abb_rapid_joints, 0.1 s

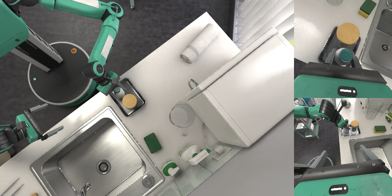R joints 60 20 -38 105 -95 87 -24, 566 17 267, 2 75 -66, 100 2 5, 110. L joints 38 45 -38 117 -151 95 58, 620 305 84, 57 16 -80, 27 -96 0, 46. Torso joints 689. Camera 847 305 1162, -11 9 -99, 62 79 0
T_ROB_R: MoveAbsJ [60.0,20.4,-38.3,104.7,-94.8,86.7,-23.8], vmax, fine, tool0;
T_ROB_R: g_MoveTo 110.0;
T_ROB_L: MoveAbsJ [37.9,44.9,-37.5,117.3,-150.9,94.7,57.6], vmax, fine, tool0;
T_ROB_L: g_MoveTo 45.7;
Set_torso [689.4];

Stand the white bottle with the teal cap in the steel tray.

T_ROB_L: MoveAbsJ [37.0,45.1,-37.8,117.2,-151.5,93.7,57.8], vmax, fine, tool0;
T_ROB_L: g_MoveTo 43.4;
